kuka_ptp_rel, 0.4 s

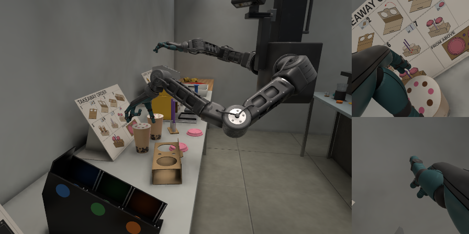R joints 106 72 -90 126 -153 59 -105, 600 -272 1175, 71 -3 -71, 70 -3 71, 0, tips 54 105 72, 21 103 125, 0 88 123, -14 103 122. L joints 52 23 -37 85 34 -82 21, 674 153 913, -1 0 -100, -98 21 1, 96, tips 16 12 123, 24 -106 124, 6 -106 126, -10 -40 66. Torso joints 271. Camera 515 1173 1246, 0 -96 -30, -100 0 0

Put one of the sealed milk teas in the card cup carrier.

L: PTP_REL {A1 -3.12, A2 -0.13, A3 -0.84, A4 -1.19, A5 -1.64, A6 4.06, A7 0.02}
